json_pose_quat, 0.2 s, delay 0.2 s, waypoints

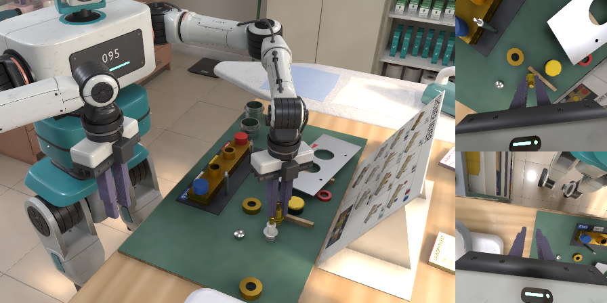R 374 -204 172, 0 0 -100, -20 98 0, 26. L 554 94 47, 0 -1 -100, 47 88 0, 19. Base. Camera 944 -594 762, -50 65 -57, 79 62 0
{"right": {"position": [0.374, -0.204, 0.172], "rotation": [0.001, -0.102, 0.995, -0.001], "gripper": 0.026}, "left": {"position": [0.554, 0.094, 0.047], "rotation": [0.001, 0.245, 0.970, -0.003], "gripper": 0.019}, "base": [0.000, 0.000, 0.000]}

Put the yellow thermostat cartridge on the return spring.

{"right": {"rotation": [-0.001, -0.105, 0.995, 0.000]}, "left": {"position": [0.551, 0.096, 0.061], "rotation": [0.001, 0.240, 0.971, -0.002], "gripper": 0.000}, "base": [0.000, 0.000, -0.001]}
